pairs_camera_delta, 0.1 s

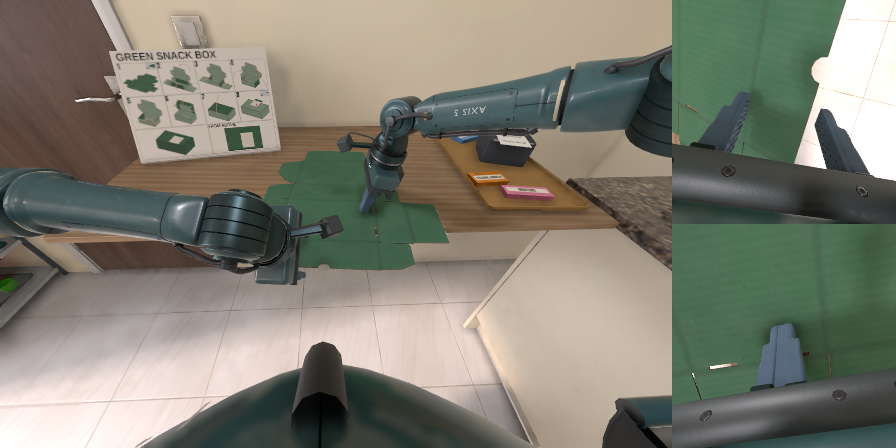R 68 -40 549, -22 68 70, -2 -72 70, 0. L -66 56 440, 16 25 95, -4 97 -25, 64. Base. Camera 1259, 0 -73 -68

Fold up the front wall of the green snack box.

R: position x=+0 y=+9 z=+6 rotation rx=-0.8 ry=+0.0 rz=-0.1 | L: position x=+0 y=-1 z=+18 rotation rx=+0.7 ry=+0.2 rz=+0.3 | base forward=+0 left=+0 turn_left=+0.0
